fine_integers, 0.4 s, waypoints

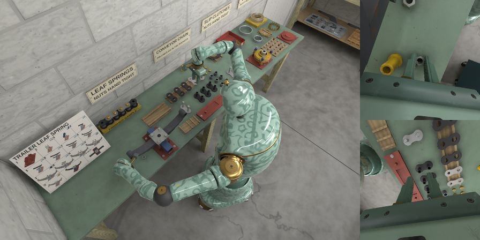R 382 -326 244, 0 0 -100, 79 -62 0, 31. L 586 288 16, -10 -22 -97, -90 44 -1, 18. Base. Camera 225 606 1268, 14 -51 -85, -96 -27 0
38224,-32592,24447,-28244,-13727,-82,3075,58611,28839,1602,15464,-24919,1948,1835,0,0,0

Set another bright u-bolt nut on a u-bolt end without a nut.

38233,-32607,24434,-28242,-13726,-81,3075,58385,28964,1925,15462,-24922,1948,41,2,-6,1
